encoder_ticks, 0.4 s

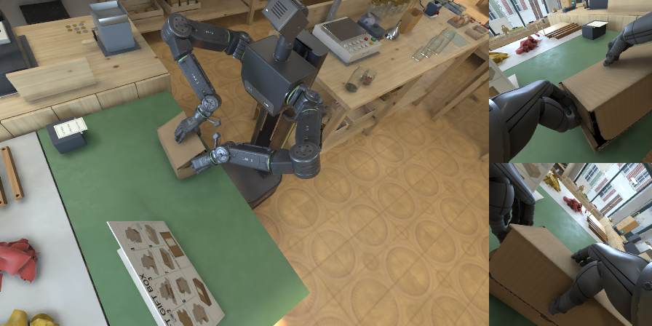R joints 114 20 -127 125 54 -74 125, 454 -58 121, 6 -2 -100, 98 -17 6, 81, tips 14 -9 103, 17 90 104, 3 91 105, -10 90 102, -23 88 85. L joints 104 40 -125 113 66 -29 80, 482 57 97, -23 -36 -90, -95 29 13, 11, tips 13 -27 105, 17 -49 105, 3 -52 106, -11 -52 102, -23 -54 92. Torso joints 694. Base. Camera 821 521 1036, -45 -31 -84, -75 64 16
3340,2271,604,3472,2658,1210,3467,81,14,-9,103,17,90,104,3,91,105,-10,90,102,-23,88,85,3230,2504,627,3329,2804,1718,2954,11,13,-27,105,17,-49,105,3,-52,106,-11,-52,102,-23,-54,92,694,0,0,2048

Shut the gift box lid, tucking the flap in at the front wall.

3345,2281,610,3461,2675,1222,3450,72,10,-6,103,18,93,102,4,87,106,-10,90,103,-23,88,85,3217,2494,622,3317,2805,1718,2953,23,13,-27,104,16,-73,107,3,-51,106,-11,-52,102,-23,-54,92,693,0,0,2048
